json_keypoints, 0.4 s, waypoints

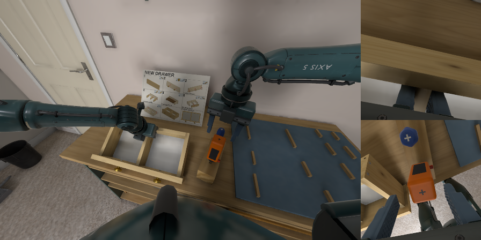R 367 -161 253, -3 5 -100, -54 -84 -2, 66. L 502 96 114, 43 -16 -89, -35 -94 0, 14. Base. Head -5 42. Camera 113 -7 549, 74 -7 -67, -9 -100 0
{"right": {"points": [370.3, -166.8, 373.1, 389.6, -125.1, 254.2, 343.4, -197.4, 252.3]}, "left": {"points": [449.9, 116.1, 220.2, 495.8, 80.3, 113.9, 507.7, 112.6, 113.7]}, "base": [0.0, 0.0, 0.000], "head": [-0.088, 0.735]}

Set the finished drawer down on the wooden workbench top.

{"right": {"points": [370.2, -167.0, 373.2, 389.5, -125.2, 254.3, 343.4, -197.6, 252.4]}, "left": {"points": [502.2, 97.9, 191.9, 520.8, 78.0, 74.6, 527.6, 97.2, 74.2]}, "head": [-0.090, 0.735]}
